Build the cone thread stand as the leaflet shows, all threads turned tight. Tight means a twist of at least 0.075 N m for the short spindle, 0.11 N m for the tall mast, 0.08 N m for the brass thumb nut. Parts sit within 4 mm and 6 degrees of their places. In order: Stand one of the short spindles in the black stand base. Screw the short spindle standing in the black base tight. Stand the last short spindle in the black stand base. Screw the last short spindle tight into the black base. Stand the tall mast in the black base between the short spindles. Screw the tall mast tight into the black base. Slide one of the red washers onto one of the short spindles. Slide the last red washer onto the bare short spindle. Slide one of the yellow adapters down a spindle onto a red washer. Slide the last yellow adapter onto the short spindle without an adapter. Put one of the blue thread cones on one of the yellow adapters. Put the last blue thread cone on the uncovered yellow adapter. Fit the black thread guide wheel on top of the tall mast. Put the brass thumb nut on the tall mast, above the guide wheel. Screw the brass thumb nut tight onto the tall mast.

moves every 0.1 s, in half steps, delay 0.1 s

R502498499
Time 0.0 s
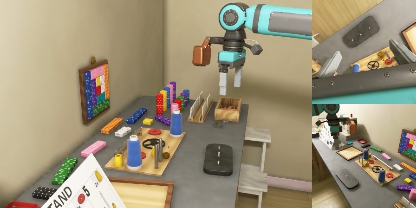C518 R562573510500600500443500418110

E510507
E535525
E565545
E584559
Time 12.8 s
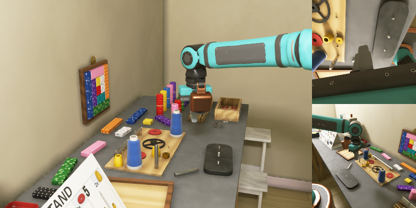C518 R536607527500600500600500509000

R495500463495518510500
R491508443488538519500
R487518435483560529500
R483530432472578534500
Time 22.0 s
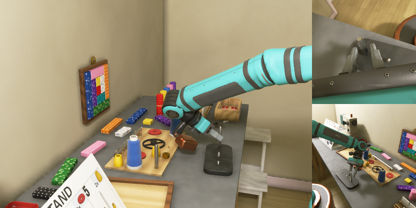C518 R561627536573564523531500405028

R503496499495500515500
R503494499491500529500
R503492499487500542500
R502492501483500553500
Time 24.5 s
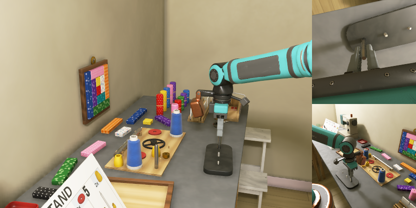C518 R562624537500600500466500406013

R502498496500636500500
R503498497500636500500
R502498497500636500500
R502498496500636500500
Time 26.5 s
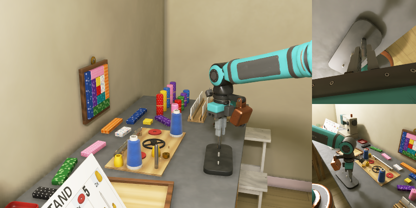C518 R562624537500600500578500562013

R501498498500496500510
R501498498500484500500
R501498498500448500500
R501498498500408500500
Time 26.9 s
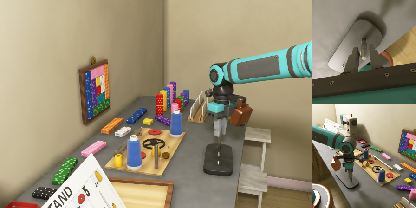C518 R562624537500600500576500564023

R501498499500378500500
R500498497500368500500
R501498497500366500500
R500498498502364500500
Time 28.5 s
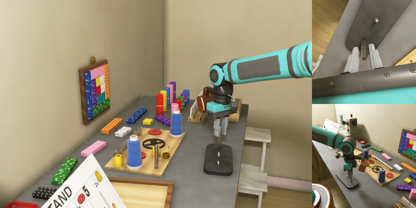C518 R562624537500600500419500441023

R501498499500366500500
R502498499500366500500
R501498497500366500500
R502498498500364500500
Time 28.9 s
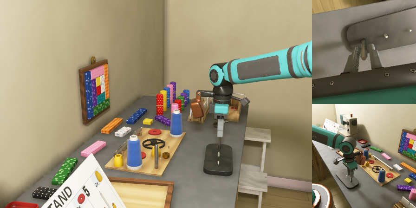C518 R562624537500600500488501401023

R500498498500364500500
R501498498498366499500
R501498498498366499500
R501498498498366499500
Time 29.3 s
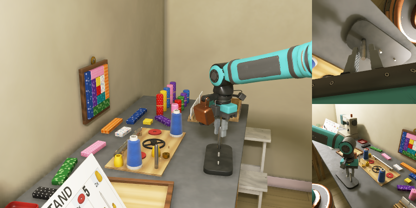C518 R562625536500600501564500423023

R502498499500364500500
R500498500500364500500
R500498500500386500500
R500498498500428500500
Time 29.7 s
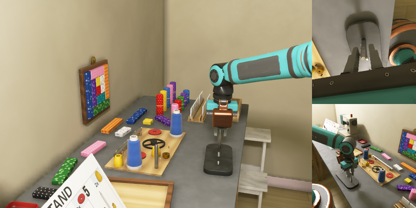C518 R562625537500600500600500494023

hold
hold
hold
hold
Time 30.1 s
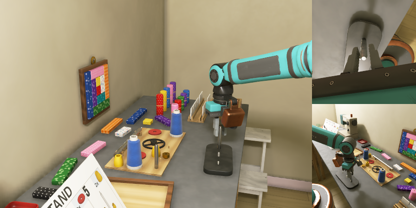C518 R562625537500600500597500526023

R501496498500504500477
R501496498500516500500
R502498499500552500500
R502498499500592500500
R502498498500622500500
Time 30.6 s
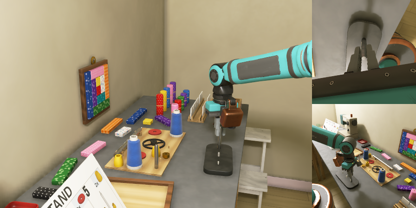C518 R562625537500600500599500515013

R502498498500632500500
R502498500500636500500
R502498499500636500500
R502498499500636500500
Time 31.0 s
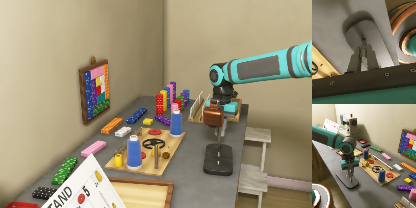C518 R562625537500600500583500444013

R501498499500636500500
R503498499500636500500
R503498499500636500500
R502498498500634500500
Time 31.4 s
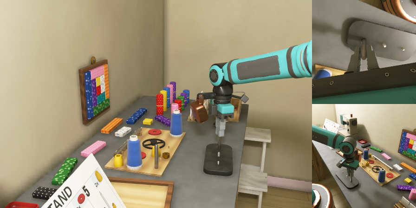C518 R562625537500600500515500401013

R502498498500634500500
R503498497500636500500
R503498496500636500500
R503498498500636500500
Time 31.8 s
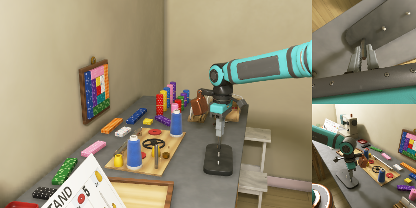C518 R562625537500600500439500421013

R503498497500636500500
R502498496500636500500
R501498496500636500500
R502498496500636500500
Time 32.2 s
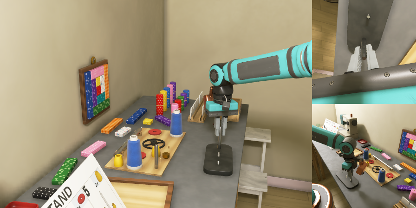C518 R562625537500600500400500490013

R502498496500636500500
R501498497500636500500
R501498497500634500500
R500498497500634500500
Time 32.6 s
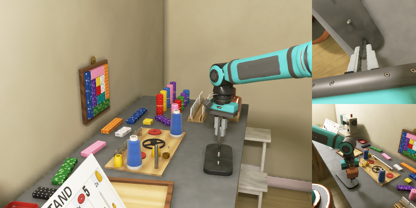C518 R562625537500600500425500566013

R500498497500634500500
R501498498500636500500
R500498498500636500500
R500498498500636500500
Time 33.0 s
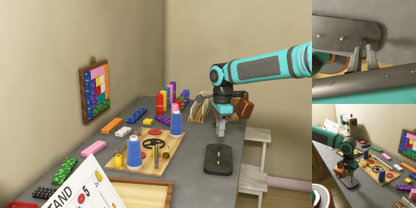C518 R562625537500600500496500600013

R502498498500634500500
R501498497500614500500
R502498499500572500500
hold
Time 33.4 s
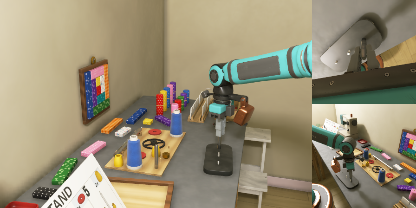C518 R562625537500600500568500573013

R501498498
hold
hold
R501498498500496500510
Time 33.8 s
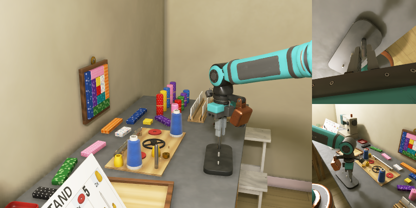C518 R562625537500600500578500563013

R501498498500486500500
R501498498500448500500
R501498498500408500500
R501498499500378500500
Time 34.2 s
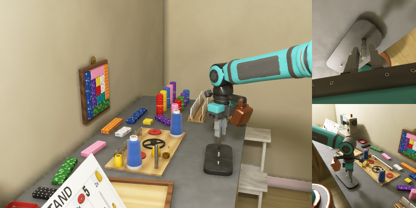C518 R562625537500600500571500570023

R500498497500368500500
R499498498500366500500
R500498498500366500500
R500498498500364500500
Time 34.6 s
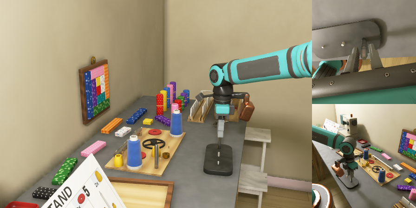C518 R562625537500600500504500600023

R502498498502364500500
R501498498502364501500
R501498498500366500500
R501498499500366500500
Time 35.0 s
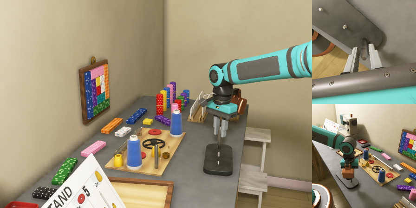C518 R562625537500600500437500578023

R502498499500366500500
R501496497500366500500
R502496498500364500500
R502498498500364500500
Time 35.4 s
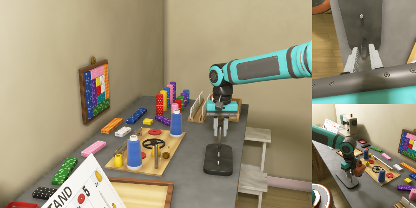C518 R562625537501600500400501498023

R502498499500364502500
R501498498499366502500
R501498498500366500500
R501498499500366500500
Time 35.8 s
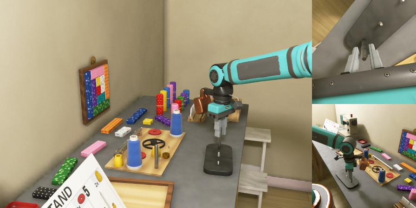C518 R562625537500600500433500425023

R502498499500366500500
R499498498500366500500
R500498498500364500500
R500498498500364500500
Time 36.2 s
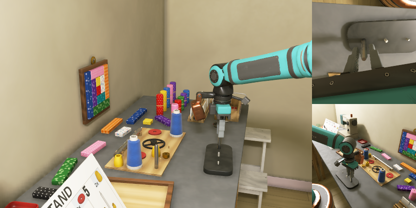C518 R562625537500600500508500400023

R502498499498364499500
R501498498498366499500
R501498498500366500500
R500498500500366500500
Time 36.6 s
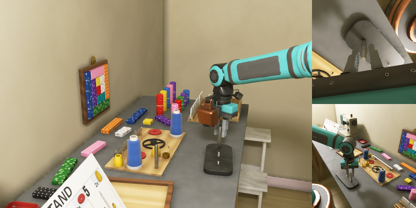C518 R562625537500600500578500438023

R502496499500364500500
R499498498500386500500
R500498498500428500500
hold
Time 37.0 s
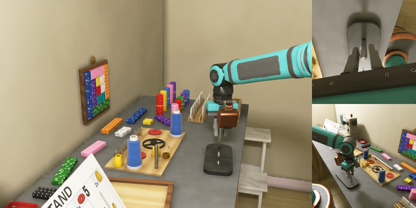C518 R562625537500600500599500512023

hold
hold
hold
R502498499500504500477
R502498499500514500500
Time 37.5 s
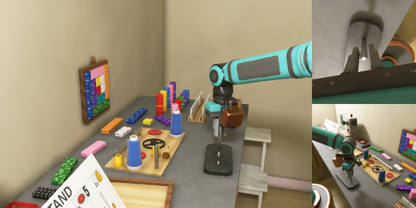C518 R562625537500600500597500525023

R500498498500552500500
R500498498500592500500
R502498498500622500500
R502498498500632500500
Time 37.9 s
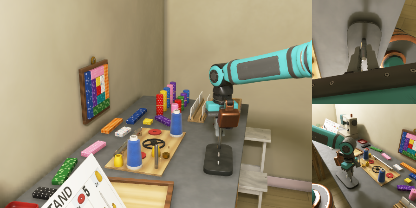C518 R562625537500600500600500500013

R502498498500634500500
R501498497500634500500
R502498499500634500500
R501498499500636500500
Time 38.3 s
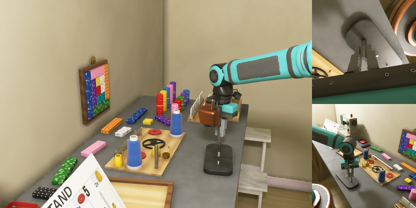C518 R562625537500600500569500428013

R501498498500636500500
R503498499500636500500
R502498498500634500500
R502498498500634500500
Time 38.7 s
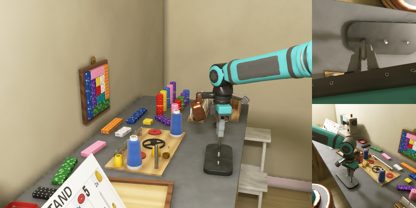C518 R562625537500600500495500400013

R501498498500634500500
R501498497500636500500
R502498499500636500500
R503498497500634500500
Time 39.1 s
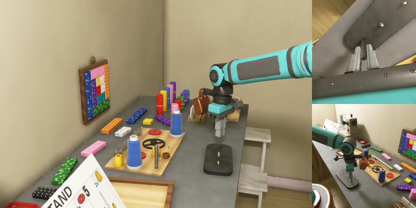C518 R562625537500600500424500435013

R502498496500634500500
R501498498500634500500
R502498498500636500500
R502498498500636500500
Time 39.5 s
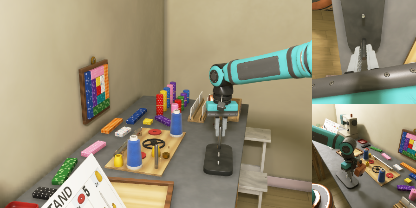C518 R562625537500600500401500511013

R501498497500636500500
R501498497500634500500
R502498499500634500500
R501498498500634500500
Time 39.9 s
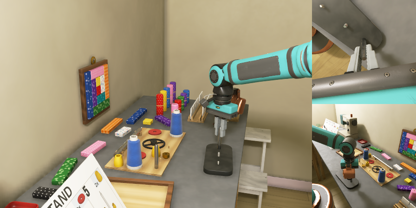C518 R562625537500600500440500580013

R501498498500636500500
R500498498500636500500
R502498498500634500500
R502498498500634500500
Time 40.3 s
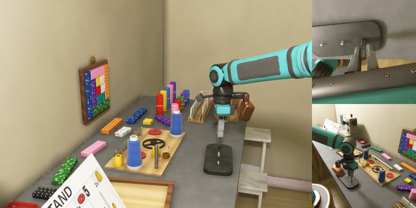C518 R562625537500600500517500599013

R501498497500614500500
R502498499500572500500
R501498499500532500500
hold
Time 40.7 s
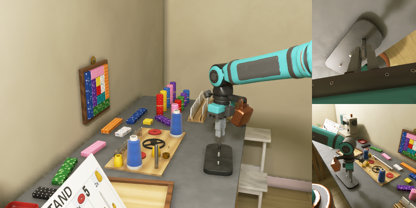C518 R562625537500600500575500566013

hold
hold
R501498498500496500510
R501498498500486500500
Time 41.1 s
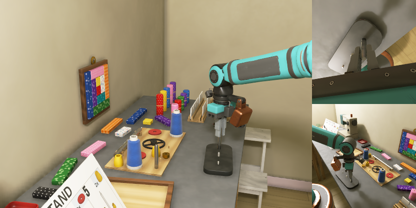C518 R562625537500600500578500563013

R501498498500448500500
R501498498500406500500
R501498499500378500500
R500498497500368500500
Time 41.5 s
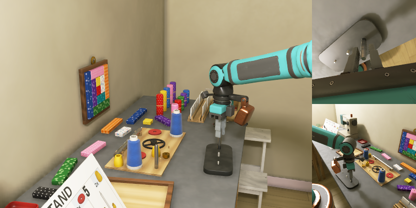C518 R562625537500600500551500586023

R501498497502366499500
R501498498502364500500
R500498498500364500500
R500496498500364500500
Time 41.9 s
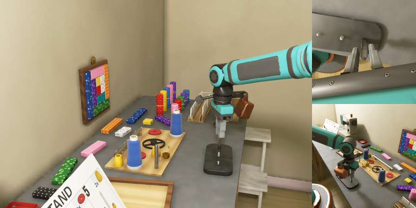C518 R562625537500600500483500598023

R501498498500364500500
R501498498500364500500
R501498499500364500500
R502498499500366500500
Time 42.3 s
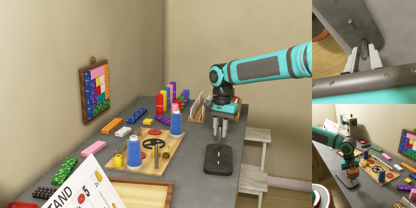C518 R562625537500600500411501545023

R501498497501366502500
R502498498500364502500
R500496498500364500500
R500496498500364500500
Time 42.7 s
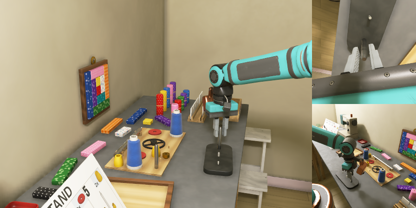C518 R562625537500600500406500466023

R501498498500378500500
R501498498500420500500
R501498499500462500500
hold
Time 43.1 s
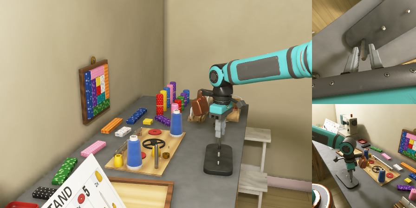C518 R562625537500600500445500416023

hold
hold
R502498499500504500477
R502498499500514500500
R502498499500552500500
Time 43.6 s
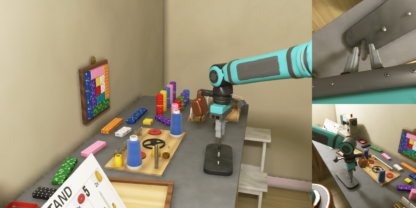C518 R562625537500600500446500416020

R501498497501594502500
R502498499501624502500
R501498499500634500500
R501498498500636500500
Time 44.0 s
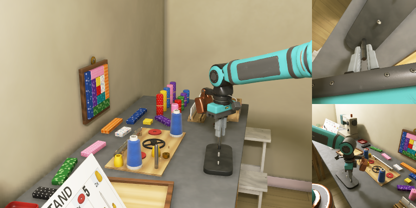C518 R562625537500600500415500448013

R501498498500636500500
R502498498500636500500
R502498498500636500500
R502498499502636499500
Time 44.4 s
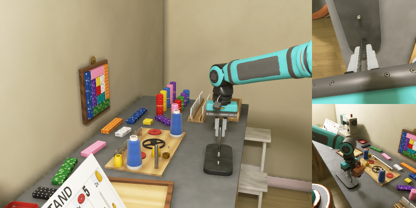C518 R562625537500600500401500517013

R502498499500636500500
R502498499500636500500
R501498498500636500500
R503498499500636500500
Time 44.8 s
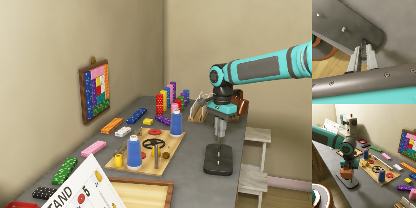C518 R562625537500600500454500589013

R502498499500636500500
R502498498500630500500
R502498498500614500500
R501498497500592500500
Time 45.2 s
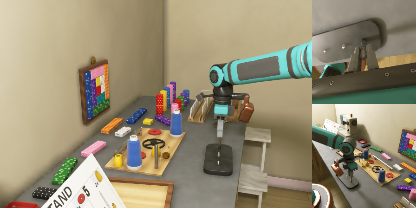C518 R562625537500600500533500595013

R501498497500572500500
R502498499500552500500
R501498499500530500500
hold
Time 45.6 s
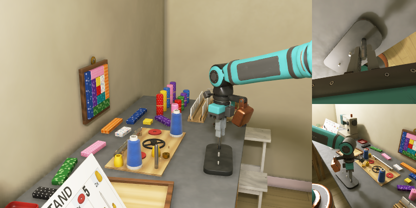C518 R562625537500600500572500569013

hold
hold
R501498498500500500523
hold
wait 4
